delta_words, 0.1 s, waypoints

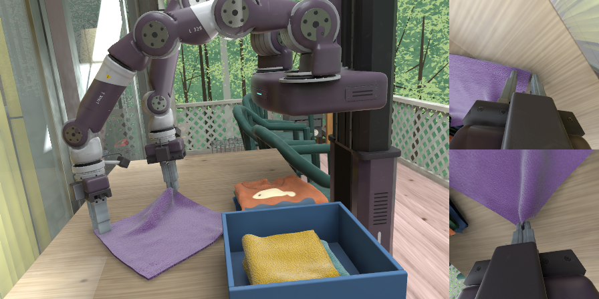R -164 321 870, 8 99 -7, -100 9 4, 4. L -318 359 739, 6 100 -7, -61 9 79, 31. Base. Camera 373, -2 26 97, 100 8 0

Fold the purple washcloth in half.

R right 0 tipaway 0 close 4 L right 2 down 3 near 3 close 11 B500501500
